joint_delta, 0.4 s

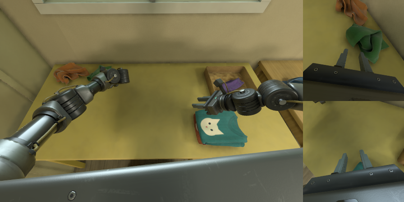R joints 65 72 -95 135 -27 -31 85, 428 -263 951, 50 45 -74, 67 -74 0, 38. L joints 55 6 -69 48 -26 -85 128, 707 235 843, 44 65 -62, 83 -56 0, 35. Torso joints 802. Base. Head -6 57. Camera 119 -7 1484, 54 -5 -84, -10 -100 0

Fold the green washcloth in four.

L503511487477513535491498 B500500500 E501500
